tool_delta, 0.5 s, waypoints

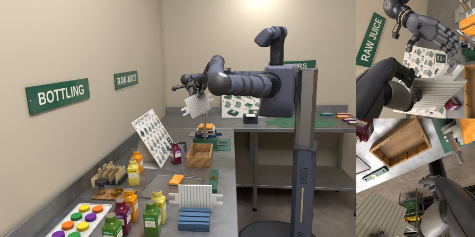R 113 254 1648, 26 8 -96, 29 94 16, 96, tips 15 -24 116, 21 117 117, 4 118 118, -13 118 115, -27 114 95. L 104 205 1540, -32 94 -6, 43 9 -90, 0, tips 13 -39 123, 25 -53 125, 5 -55 126, -10 -43 56, -22 -42 51. Base. Camera 1414, -1 21 98, 100 5 0

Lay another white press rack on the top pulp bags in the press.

R500500500t500500500m500500499r500501500l499502498 L556467486510506526501t505470485i495515493m500517490r500500500l500500500 B500500500
